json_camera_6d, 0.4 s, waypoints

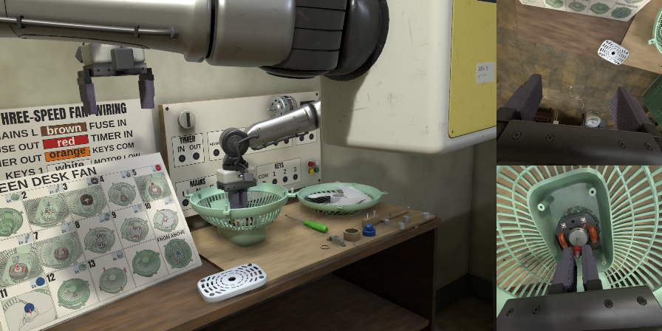R -27 108 1129, 6 98 20, -86 15 -48, 11. L -229 -109 742, 6 98 20, 78 -17 60, 94. Base. Camera 431, -6 -98 -20
{"right": {"position": [-0.027, 0.108, 1.129], "rotation": [0.499, 0.142, -0.855, -0.865, 0.154, -0.478], "gripper": 0.011}, "left": {"position": [-0.229, -0.109, 0.742], "rotation": [-0.623, -0.120, 0.773, 0.780, -0.173, 0.601], "gripper": 0.094}, "base": [0.000, 0.000, 0.000]}

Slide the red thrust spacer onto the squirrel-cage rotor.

{"right": {"position": [-0.026, 0.130, 1.132], "rotation": [0.505, 0.142, -0.852, -0.861, 0.155, -0.484], "gripper": 0.009}, "left": {"position": [-0.229, -0.108, 0.741], "rotation": [-0.623, -0.119, 0.773, 0.780, -0.173, 0.601], "gripper": 0.094}, "base": [0.000, 0.000, 0.000]}
